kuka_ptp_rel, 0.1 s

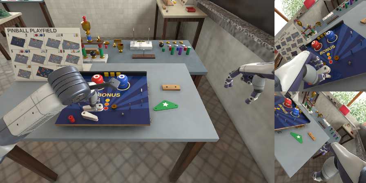R joints 55 116 -49 128 98 -52 15, 383 -436 1007, 0 0 -100, 99 10 0, 67, tips 15 5 125, 24 88 126, 6 88 125, -10 40 66, -21 39 60. L joints 59 26 -56 122 36 -109 65, 499 66 931, 0 0 -100, -100 3 0, 15, tips 15 -28 124, 24 -59 126, 6 -58 125, -10 -43 56, -22 -42 51. Torso joints 620. Base. Head -13 44. Camera 130 -18 1335, 70 -16 -70, -22 -98 0

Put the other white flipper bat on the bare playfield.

R: PTP_REL {A1 0.02, A2 0.00, A3 0.13, A4 -0.01, A5 0.08, A6 -0.12, A7 0.00}
R: GRIP(67.9)
L: PTP_REL {A1 3.14, A2 -2.75, A3 -4.44, A4 -1.88, A5 0.96, A6 -0.64, A7 5.98}
L: GRIP(0.3)
